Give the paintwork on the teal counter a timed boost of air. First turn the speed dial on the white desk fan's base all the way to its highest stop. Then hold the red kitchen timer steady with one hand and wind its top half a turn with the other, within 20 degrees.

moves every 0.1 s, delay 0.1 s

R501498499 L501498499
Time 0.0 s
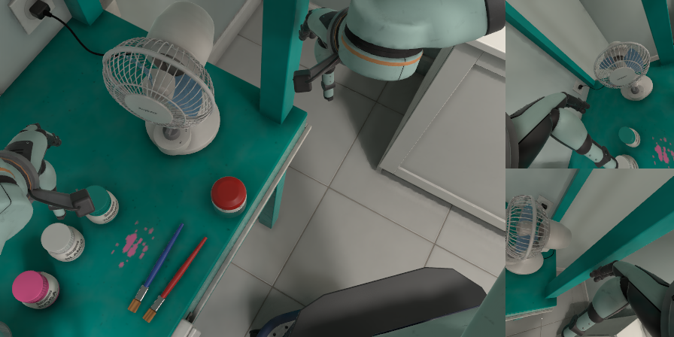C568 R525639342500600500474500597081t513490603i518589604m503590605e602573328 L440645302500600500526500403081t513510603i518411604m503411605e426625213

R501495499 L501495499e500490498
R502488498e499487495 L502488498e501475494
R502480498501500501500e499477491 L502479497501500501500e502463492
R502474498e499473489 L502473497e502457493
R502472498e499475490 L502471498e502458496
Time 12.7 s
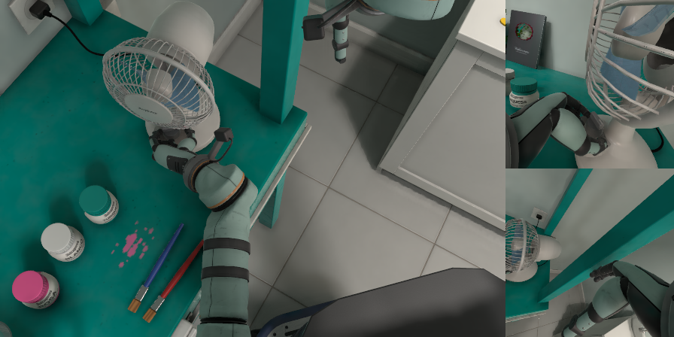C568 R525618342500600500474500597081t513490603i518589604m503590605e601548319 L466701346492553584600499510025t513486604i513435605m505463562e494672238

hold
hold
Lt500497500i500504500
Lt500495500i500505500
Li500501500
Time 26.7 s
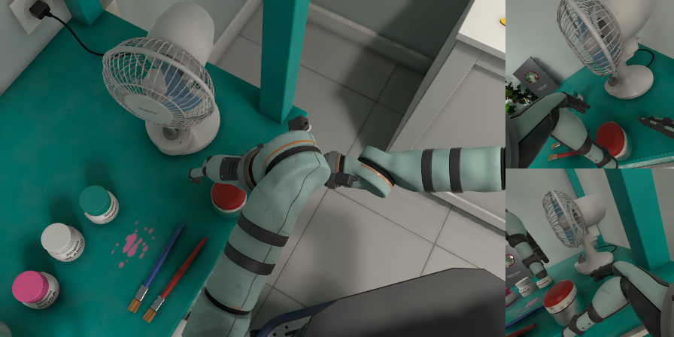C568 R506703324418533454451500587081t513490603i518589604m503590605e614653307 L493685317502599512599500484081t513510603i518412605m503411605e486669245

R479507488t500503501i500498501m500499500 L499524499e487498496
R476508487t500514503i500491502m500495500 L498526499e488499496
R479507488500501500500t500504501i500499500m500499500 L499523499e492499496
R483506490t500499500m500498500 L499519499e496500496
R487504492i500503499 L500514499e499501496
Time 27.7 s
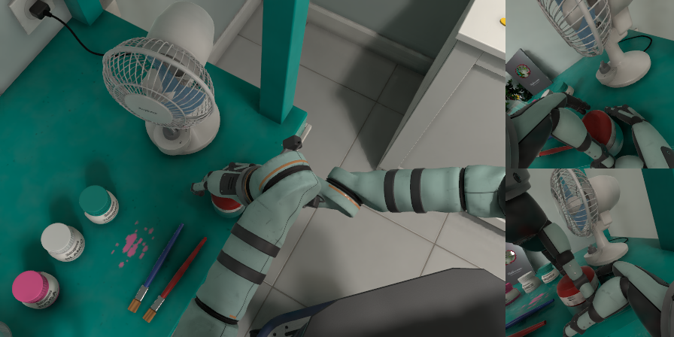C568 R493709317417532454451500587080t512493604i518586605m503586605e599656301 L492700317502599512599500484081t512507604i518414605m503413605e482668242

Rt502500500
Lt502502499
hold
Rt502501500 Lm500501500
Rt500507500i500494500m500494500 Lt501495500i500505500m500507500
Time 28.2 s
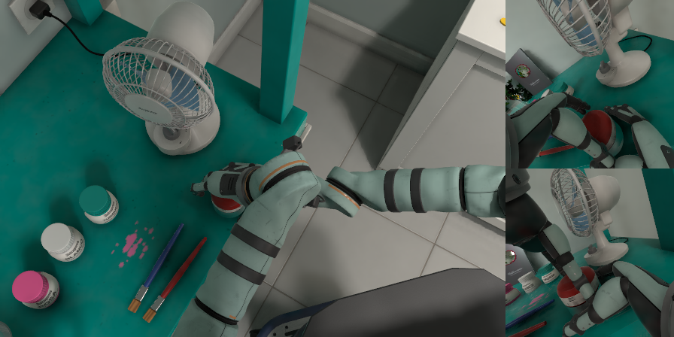C568 R493709317417532454451500587080t513493604i518586605m503586605e599656301 L492700317502599512599500484081t512507604i518414605m503413605e482668242

Rt500513500i500489500m500488500 Lt501490500i500511500m500512500
Ri500489500m500488500 Lt501490501i500511500m500512500
Rt500505500i500497500m500495500 Lt501492499i500503499m500505500
Rt500502500 Lt500498499i500499500
Rt500512500i500495500m500497500 Lt500497501i500505500m500503500
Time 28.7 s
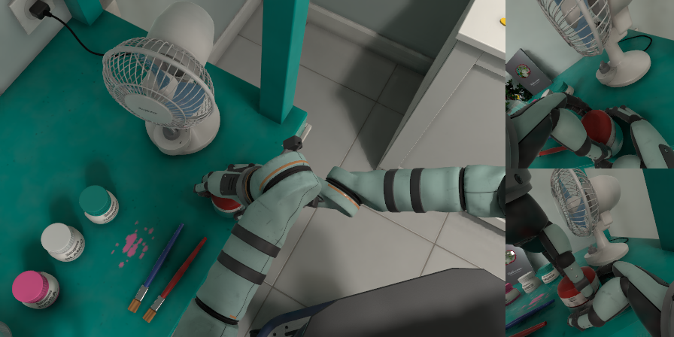C568 R493709317417532454452500587059t513503604i518576606m504575605e599656301 L492700317502599512599500484060t513497605i518424605m503425605e482668242

Rt501522498i500487499m500493499 Lt501487501i500513500m500507499
Rt501529496i500482499m500490499 Lt501476499i500519499m500510499
Rt501527496i499484499 L501499499500505500500t501476498e496499498
Rt501524497i499486499m500490499 L501499499499512500500t501474497i499518498m500510499e487497496
Rt501520498i499489500m500493500 L500499500499521501500
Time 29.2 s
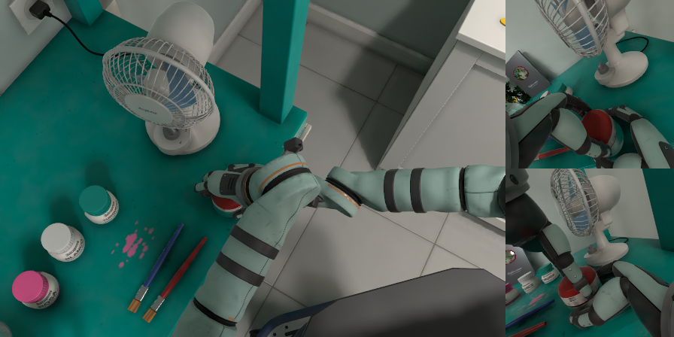C568 R493709317417532454452500588055t513506605i518573605m503575605e599656301 L492700317503599511598500479055t513495605i518427605m503427605e481668242

Rt501516499i500491500m500494500 L500499500499529501500
Rt500513499i500493500m500495500 L500499500498536501500
Rt500512500i500494500 L500498500497541502500
Rt500511500 L500498500497543502500e447458507
L501499500498544502500
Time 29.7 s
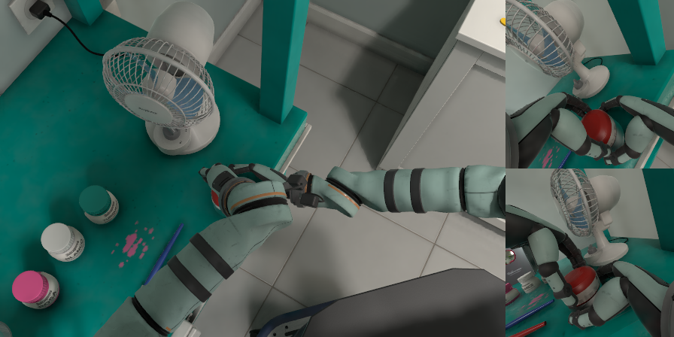C568 R493709317417532454452500588056t513505605i518574606m503575605e599656301 L493700317505600505566501425055t513495605i517428605m503428605e458657242

Rt501517499i500491500m500493500 L501499499499544503500
Rt501523497i500488499m500491499 L501498499499544503500
Rt501525497i499486499 L501499499499544503500e474459510
Ri499487499 L500499499500544503500
Rt501521497i499489499m500492499 L501499499500544502500
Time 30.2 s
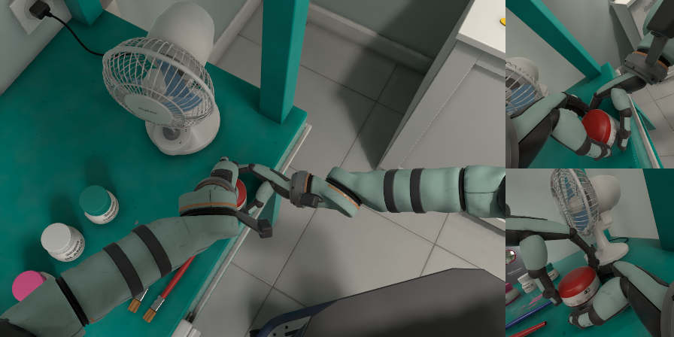C568 R493709317417532454452500588055t513506605i518573605m503574605e599656301 L493700317500600500496500400055t513495605i517428605m503428605e439635246

Rt501519498i500490500m500493499 L501499499501544502500
Rt500517498i500492500m500494499 L501499499502540502500e497454534
Rt500515499i500493500m500495500 L501499499502534501500
Rt500512499i500495500m500496500 L502499499501530501500
Rt500511500i500496500 L502500500501528501500
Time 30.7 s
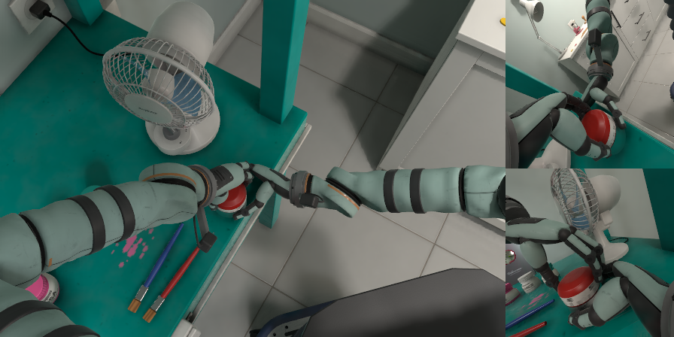C568 R493709317417532454452500588056t513505604i518573605m503574605e599656301 L493700317497600504427501431055t512495605i517428605m503428605e435612260

Rt500510500 L499499501502527501500e547445566
Rt500509500i500497500m501497500 L496498502503527503500
L498498500502529502500e535482531
Rt499510499i499494500m500495499 L498498499501532501500e527493521
Rt499511499i499493500 L499499498501532502500e520500515
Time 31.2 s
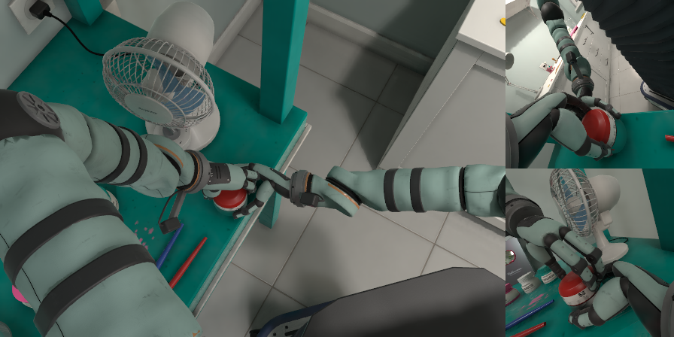C568 R493709318417532454452500587056t513506605i518575605m504575605e599656301 L493700317499600510403502478055t513496605i518428605m503428605e453590286

Rm500494499 L499499499502527502500
Rt500510500m500494500 L499499499501518501500e507504505
Rt500508500i500494500m500496500 L500499499500509501500
Ri500495500
Rm500495500
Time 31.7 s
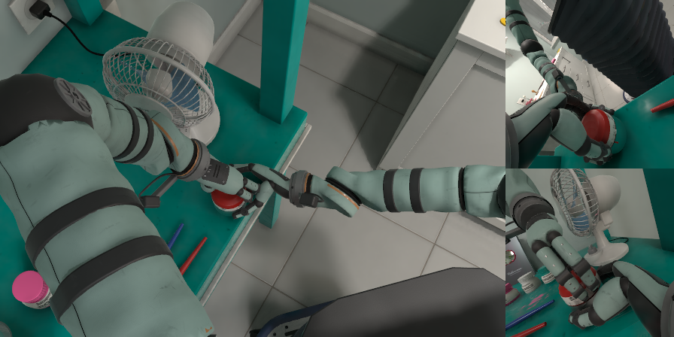C568 R493709317417532454452500588056t513506604i518574605m504576605e599656300 L493700317503599511402501519055t513495605i518428605m503428605e459591291

Ri499494501m500494500 L500499500
Rt499509500
Ri499493500
Rt500512499i500491499m500493499
Rt500517498i500489499m500492499
